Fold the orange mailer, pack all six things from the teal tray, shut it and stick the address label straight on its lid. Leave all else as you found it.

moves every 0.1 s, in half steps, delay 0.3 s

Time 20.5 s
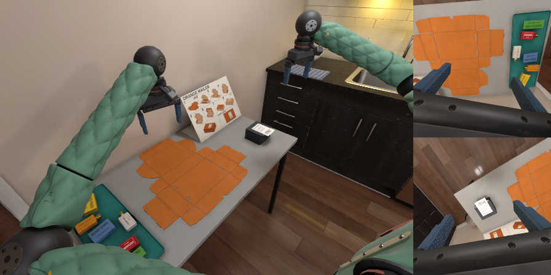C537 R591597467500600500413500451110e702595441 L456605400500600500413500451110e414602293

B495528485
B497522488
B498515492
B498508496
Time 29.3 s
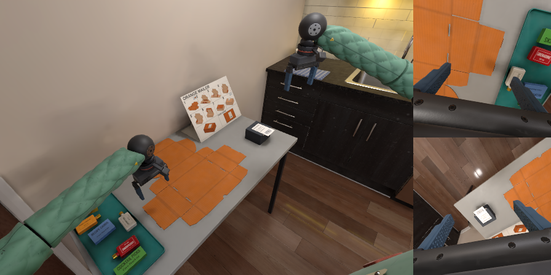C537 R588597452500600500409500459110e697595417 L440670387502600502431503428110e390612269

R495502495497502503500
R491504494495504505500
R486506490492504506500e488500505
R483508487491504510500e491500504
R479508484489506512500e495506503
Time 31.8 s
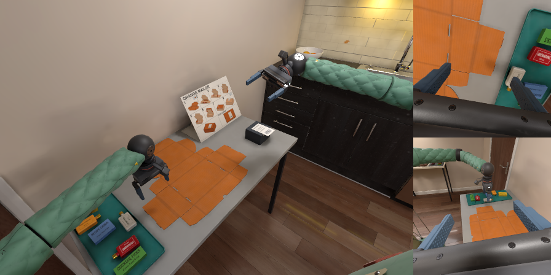C537 R543594447415520451449486585110e701602415 L440670387502600502431503428110e390613269

R477510601402546502500e485524509 Le503502513
R474520603394542502500e479528511
R466528593392536502500e465528516 Le502498515
R457534572396528503500e453538521
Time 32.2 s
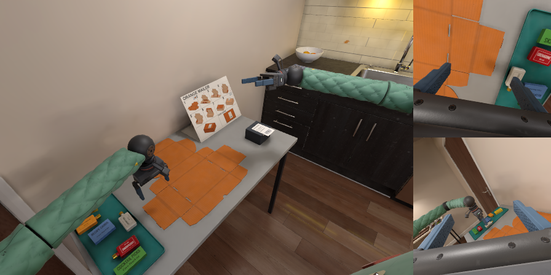C537 R538594464403495475475537589110e701604414 L440670387502600502431503428110e390614269

R448530551400520506500e449536522 L500494498500500500500
R440536532403514509500e438544526
R435530519409510510500e438542524 L500498498
R432530510408506512500e434540523
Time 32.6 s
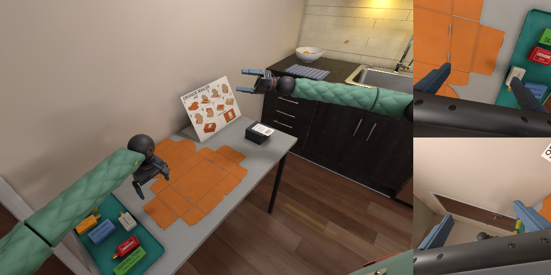C537 R528602484402486510489595530110e694611418 L440670387502600502431503427110e390612269

R433532504408506512500e431542522
R433538498408506512500
R434540492410504514500
R433544487410504514500
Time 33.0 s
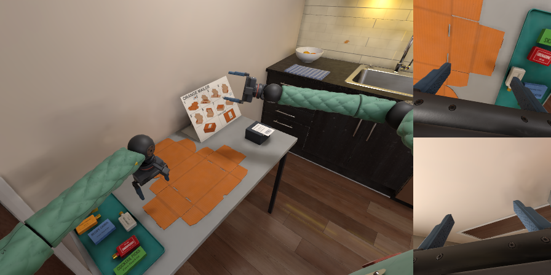C537 R514610488404489524481591464110e683619422 L440670387502600502431503428110e390612269

R438548482410506513500e431542512
R438552476408506512500e432538510
R443552473411506511500
R444560469411508509500e433542504
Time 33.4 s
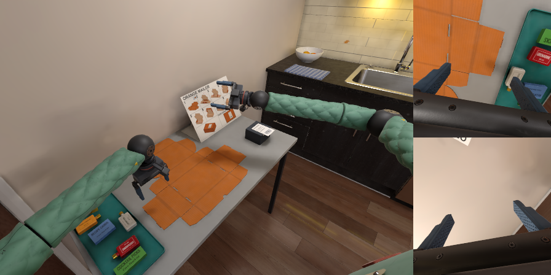C537 R499620486405498532470545416110e670629424 L440670387502600502431503428110e390612269

R446566468410510504500
R451576465410514496500
R463586468419516486500e435522502
R481586477436516474500e447502505
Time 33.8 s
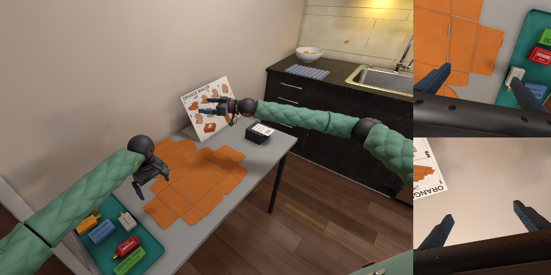C537 R486633480407515534464480409110e658639425 L440670387502600502431503428110e390613269

R505576489457512465500e457488508
R521570497473506458500e467480508
R536560505484502457500e473474510
R544550505488498456500e475472510
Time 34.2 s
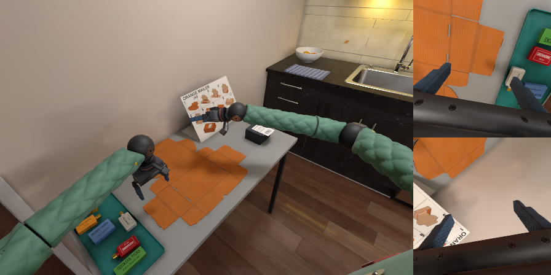C537 R480650476414542531450448431110e650642425 L440670387502600502431503428110e390612269

R552544507493496455500e475470510
R554536505495494455500e477470509
R557528504494494459500
R559522502491492461500
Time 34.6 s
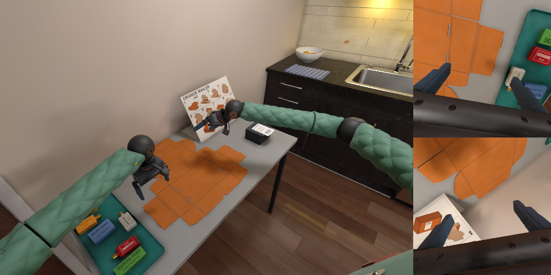C537 R488664477433570525434458438110e647637427 L440670387502600502431503428110e390612269

R558516500493492463500
R556510498492492467500
R552506497491492469500
R550502496491492471500
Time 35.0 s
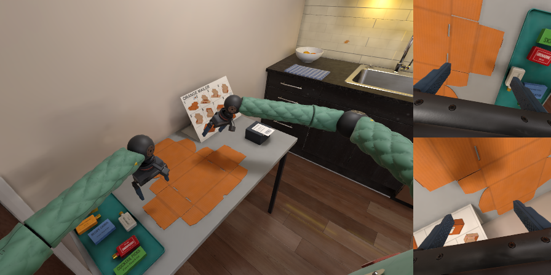C537 R502671477458589516427478435110e646628429 L440670387502600502431503427110e390612269

R547500495492492473500
R544494497491494477500
R540494496493494480500
R536494497494494482500
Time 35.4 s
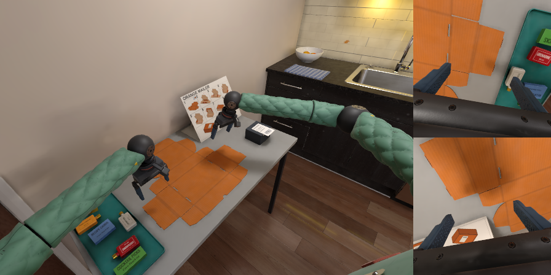C537 R512672477478597508428489432110e645623430 L440670387502600502431503428110e390612269

R534492496494494484500e481484503
R528490497493496486500
R523492498495498488500
R517494496496498493500
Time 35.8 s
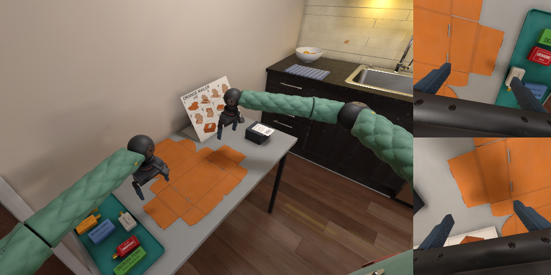C537 R520671476491600502430495429110e644619431 L440670387502600502431503428110e390612269

R515494498497498495500
R511494499499498498500
hold
hold
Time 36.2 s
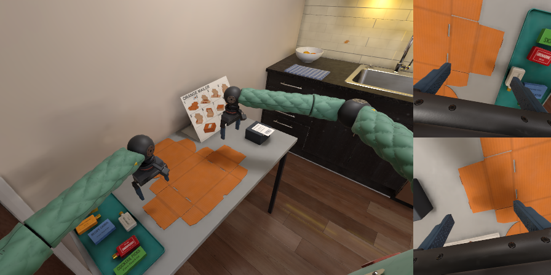C537 R524670475497600498431497428110e644617431 L440670387502600502431503428110e390612269

hold
hold
hold
R505494497
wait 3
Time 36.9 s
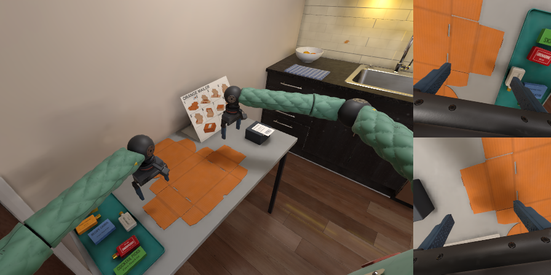C537 R524670475498600498431497428110e645617431 L440670387502600502431503428110e390612269

R502534499 L502534499
R502572499 L502570499
R502588499e481544495 L502586499
R502584500e481536495 L502582500
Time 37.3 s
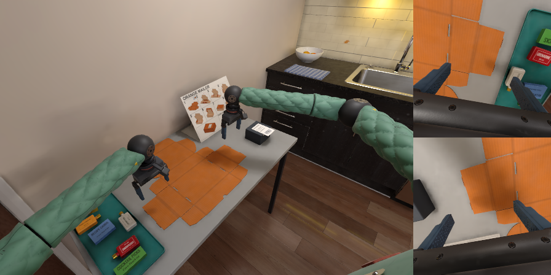C537 R524670475498600498431497428110e645619431 L440670387502600502431503428110e390614269

R502582499e477544494 L502582499
R503578497e475546494 L503578497
R503546497 L502546499
R504512499
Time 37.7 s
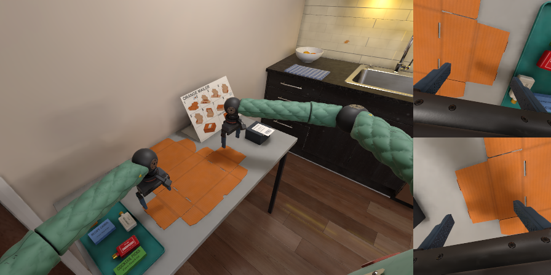C537 R524690475498600498431497428110e643627429 L440690387502600502431502428110e391621269

L502496499
hold
R502502500 L502502499
R500528500 L502528499
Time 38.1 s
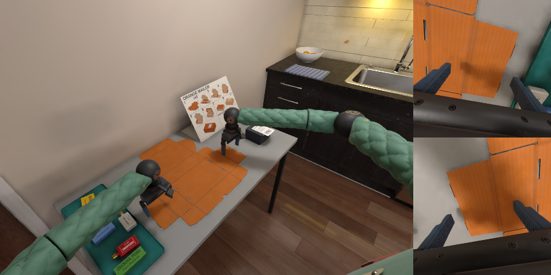C537 R524698475498600498431497428110e643630429 L440698387502600502431503428110e392623270

R498552500 L503552497
R499544498 L502544499
R497522495500498500496 L504520501500500500496
R496508493 L509508504
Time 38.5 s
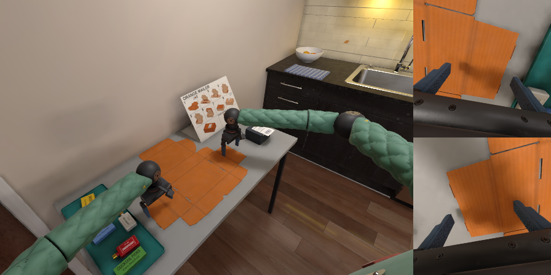C537 R524703475498600498431497428110e642633428 L440703387502600502431503428110e392625270

R495510488502500499496 L513510507500500502496
R496514491502500499496 L511514507498500501496
R498518493503500497500 L507518504495500503496
R498520493503500497496 L507520504
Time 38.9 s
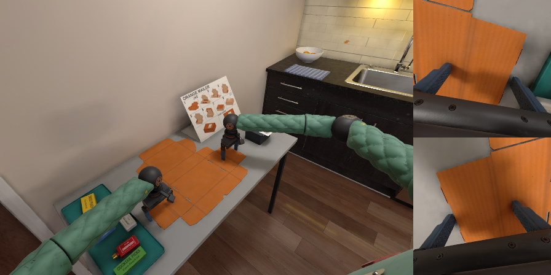C537 R523707475498600498431498427105e641635428 L441707387502600502431502427105e393627272

R498520493503500495500 L507518504495500505496
R498514493511500488500 L507514504487500511500
R496508493519500480500 L507506504477500519500
R496502493527500474505e451472506 L509502504468500527500
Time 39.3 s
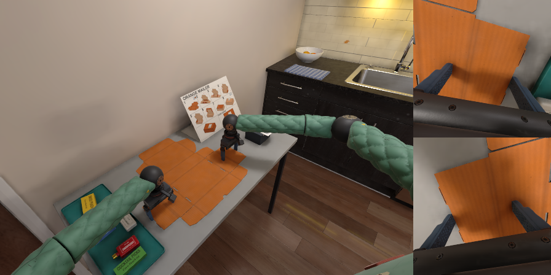C537 R523707474499600499431499427105e640635428 L441707388501600502431502427104e393627272

R494498490533500469500 L511498507465500532505
R493496488538500464500 L512496509460500535500e535490616
R491494487543498461505 L514494512457500539505e543486626
R489498485538498464505 L516498512460500535505e547470625
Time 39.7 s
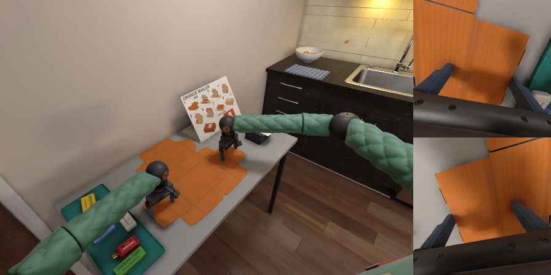C537 R523704474513598514432519429104e633628430 L441704388487598486433481428103e396625286

R493498488537500466500 L516500512465500532505e549458617
R496502491526500478500 L511506507476502523505e539464584
R500506494513500489500 L506508501489502510500e523478547
R502504499505500495500 L503506497498502501497e509480521
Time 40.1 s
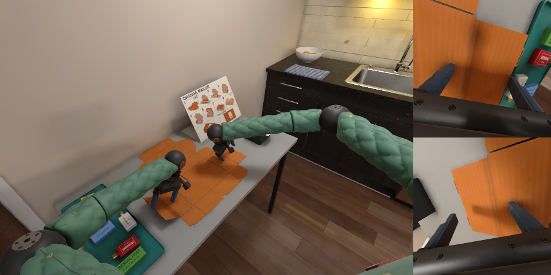C537 R521700472534586537441550437094e622623430 L443700390465586463441449437097e402620304

R506496501500500502512 L498498493502502499511e501480504
R513476507479500519500 L493482488516502485500e480458466
R517454506458494537512 L489464487532502471518
R515454475452470533500 L490460498540500463500
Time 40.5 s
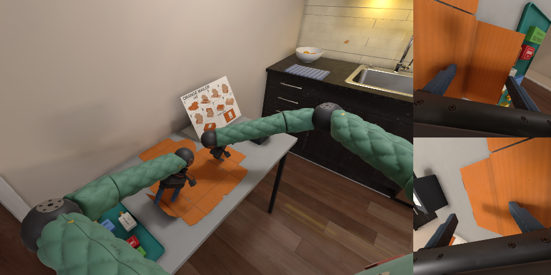C537 R520698471544578546447563443095e617620430 L444698391456577454448436443091e407610315

R507474438462444521500 L490472516540500463500e469498426
R498498419470426511500 L483494541532500471500
R492514416479418503500e525512498 L480508563521500481500
R492520416482416500500e511508499 L482516572516500485500
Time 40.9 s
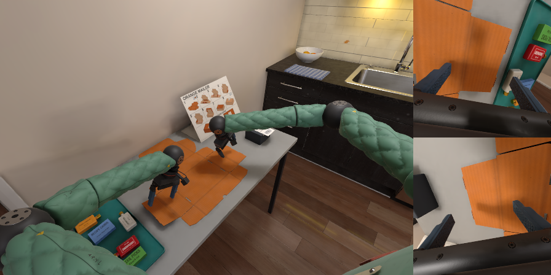C537 R522692471524593527444536425108e632619431 L442694390472591470437459434108e399605300

R493518412482416500496e509510498 L482516570516500487500
R497516406484416500500e507514498 L483514566516500487500
R497512404484416500500e500514498 L484512564516500487500
R497514404484418500500e492516498 L484512564515500489500
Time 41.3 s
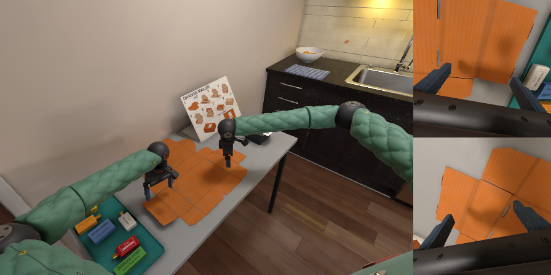C537 R520695450505598517504516401108e642621431 L437695404490599489432485428108e398607296

R497514413484424500500 L484512562513500489500
R499510448490452500500 L492506539508500494500
R500504482
R503498497498498500500 L502496500502500500500
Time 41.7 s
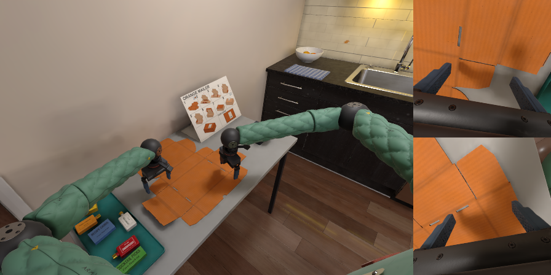C537 R518698432499600507557507418104e644621430 L434698417499600498431498427108e399610300

hold
hold
hold
hold
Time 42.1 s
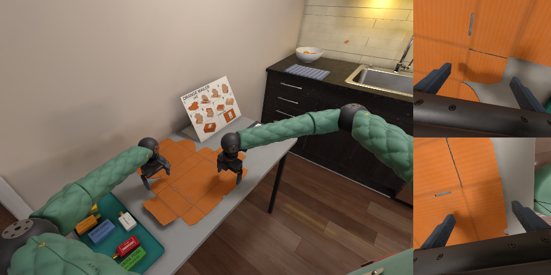C537 R517699426498600502573503432104e643623430 L432699422502600501431502427108e400612301

hold
L504498501
hold
hold
hold
